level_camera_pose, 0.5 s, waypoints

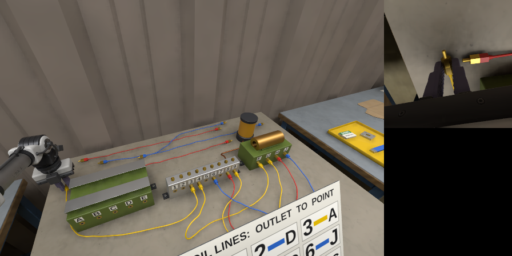R -502 608 410, -1 100 1, 89 0 45, 15. Base. Camera 629, 0 61 79, 100 0 0
R374652352499600501589500545015 B500500500

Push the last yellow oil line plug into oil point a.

R379615346499600501590500543000
